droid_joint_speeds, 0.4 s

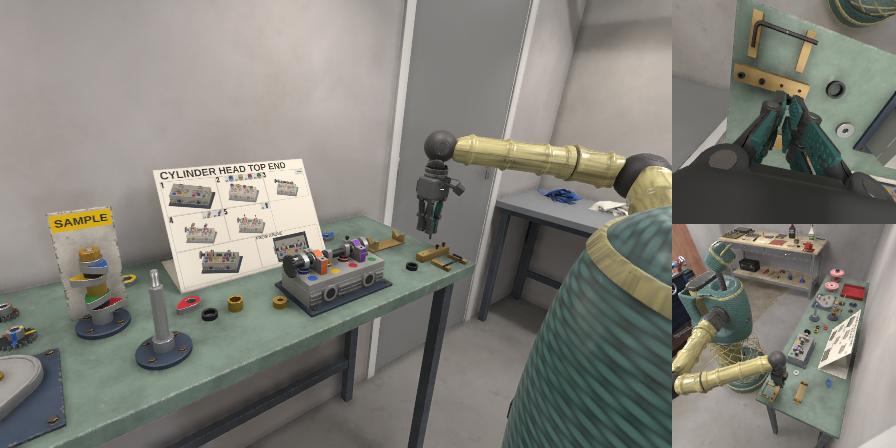R joints 119 69 70 110 102 92 -138, 660 -412 98, 1 1 -100, 3 100 1, 8. Torso joints 534. Base. Camera 90 432 456, 71 -61 -35, -64 -77 5

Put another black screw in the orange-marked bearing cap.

[0.08, -0.30, 0.08, -0.02, 0.18, 0.03, 0.27, 1.00, 0.000, 0.000, 0.000, 0.000]
